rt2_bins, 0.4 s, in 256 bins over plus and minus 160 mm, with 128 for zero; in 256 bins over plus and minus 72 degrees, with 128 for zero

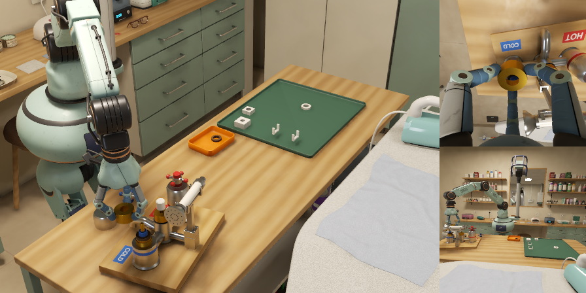R 532 -340 164, 0 0 -100, 42 91 0, 42, tips 0 -30 146, 25 14 146, -24 14 146. Base. Camera 1333 -1040 996, -51 67 -54, 81 59 -2

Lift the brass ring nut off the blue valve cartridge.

0 65 117 92 128 128 128 207 128 129 128 129 127 128 128 128 128 128 128 128
